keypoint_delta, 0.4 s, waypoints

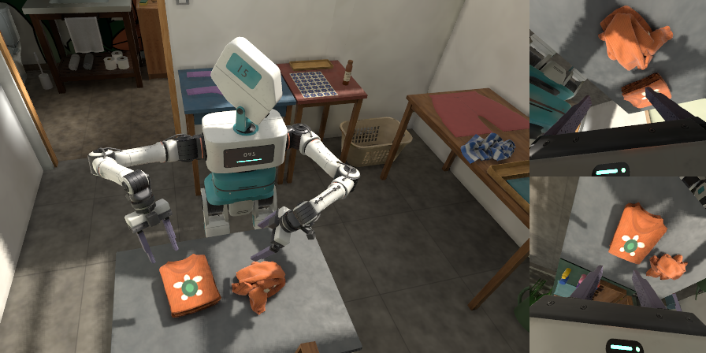R -273 998 680, 26 91 -33, 78 0 63, 70. L 38 1060 784, -53 83 18, -16 10 -98, 128. Base. Camera 2069, 4 68 73, 100 -6 0

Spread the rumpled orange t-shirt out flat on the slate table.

R500500500 L412501503618536477547536480 B500500500
